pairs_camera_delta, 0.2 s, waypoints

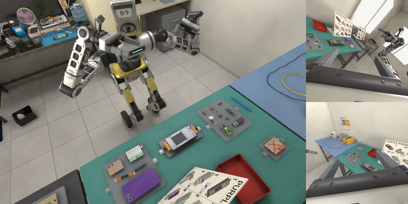R -87 -225 660, 94 33 -9, -28 60 -75, 110. L 178 -367 896, -38 80 -46, -89 -45 -6, 110. Base. Camera 763, -7 -64 -76

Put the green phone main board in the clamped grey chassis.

R: position x=-1 y=+0 z=+0 | L: position x=+0 y=+0 z=+0 rotation rx=+0.0 ry=+0.0 rz=-0.1 | base forward=+4 left=+0 turn_left=-5.8
